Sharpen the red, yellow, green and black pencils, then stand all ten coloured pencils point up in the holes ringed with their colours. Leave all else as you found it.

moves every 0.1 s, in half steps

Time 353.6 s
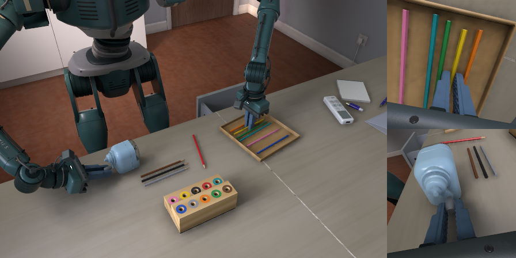C541 R438683417575542550555500417013e347620429 L548688473500600500442500581007e560588532

L501506501500500500495
hold
hold
hold
hold
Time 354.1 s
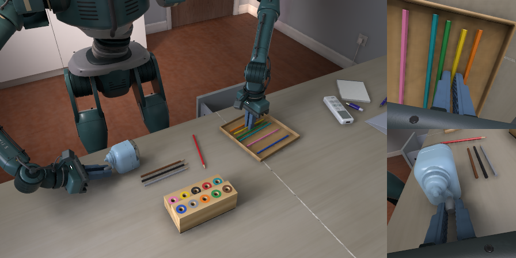C541 R438683417575542550555500417013e347620429 L548688473500600500442500582006e560588532

hold
L501490501
L500476500500502500500
L489470494499510501500
L476472492499518501500
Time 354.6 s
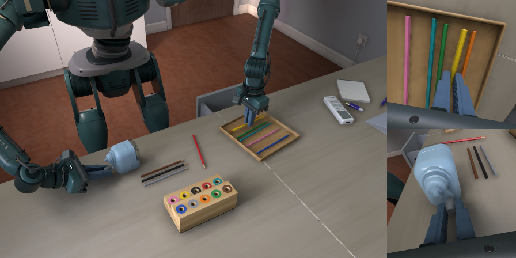C541 R438683417575542550555500417013e347620429 L546683472500600499447501585006e560586534

L472476490497526503500
L469480487496534501500
L467482487496538501500e500492492
L465484488496538501500e500490492
L464486487496538501500e500494492
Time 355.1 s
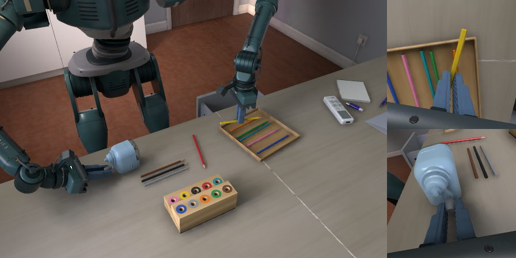C541 R438683417575542550555500417013e347620429 L537677469498600495477504597006e560584533

L464486487496538501500e499496487
L465486486494538500500e499496487
L465486486494536500500e499496487
L465488488494536500500e499496487
L464488487494538500500
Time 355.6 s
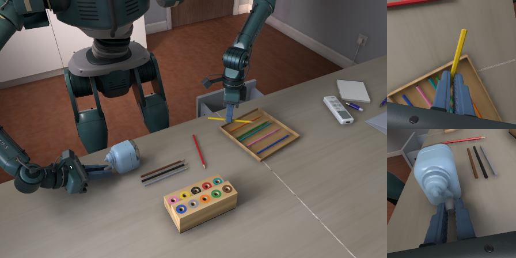C541 R438683417575542550555500417013e347620429 L527674466496600491514510599006e560583529

L464488487494538500500
L465488486494536500500
L464490487493538498500
L464490487493538498500
L462488486493536498500
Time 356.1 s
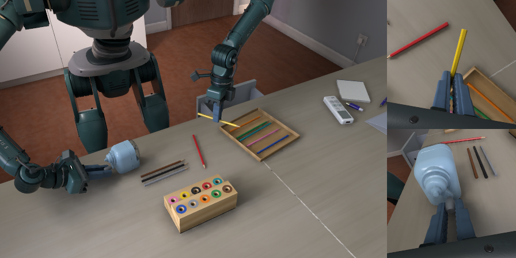C541 R438683417575542550555500417013e347620429 L517671462493599487548515586006e560583525

L464488484493536498500
L465490486492536497500e497490473
L464490487492538497500
L464490487493538495500
L462490486493536495500
